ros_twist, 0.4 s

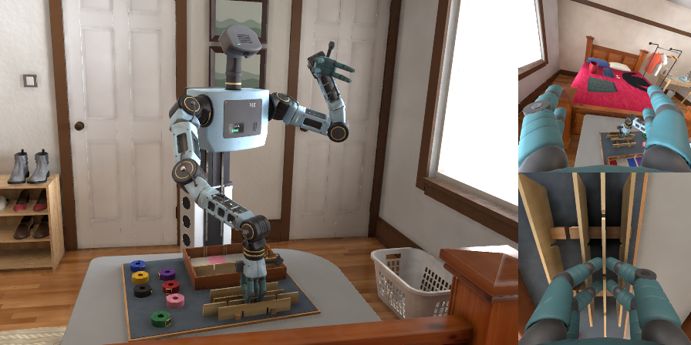R 537 -322 50, 0 0 -100, 90 -43 0, 0, tips 19 -9 131, 19 8 132, -19 8 132, -19 -8 131. L 407 157 711, 80 -59 -13, -56 -80 21, 112, tips 19 66 131, 19 -66 131, -19 -66 131, -19 66 131. Base. Camera 1416 -1171 739, -69 68 -24, 69 72 4

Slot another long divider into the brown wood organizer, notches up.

right_twist: {linear: {x: 0.001, y: 0.000, z: 0.022}, angular: {x: 0.00, y: 0.00, z: 0.00}}
right_gripper: {position: 0.001}
right_thumb: {thumb_x: 0.000, thumb_y: 0.033, thumb_z: -0.020}
right_index: {index_x: 0.000, index_y: -0.045, index_z: -0.032}
right_middle: {middle_x: 0.000, middle_y: -0.045, middle_z: -0.032}
right_ring: {ring_x: 0.000, ring_y: 0.045, ring_z: -0.033}
left_twist: {linear: {x: 0.000, y: 0.000, z: 0.000}, angular: {x: 0.00, y: 0.00, z: 0.00}}
left_gripper: {position: 0.112}
left_thumb: {thumb_x: 0.000, thumb_y: 0.000, thumb_z: 0.000}
left_index: {index_x: 0.000, index_y: 0.000, index_z: 0.000}
left_middle: {middle_x: 0.000, middle_y: 0.000, middle_z: 0.000}
left_ring: {ring_x: 0.000, ring_y: 0.000, ring_z: 0.000}
cmd_vel: {linear: {x: 0.000, y: 0.000}, angular: {z: 0.000}}
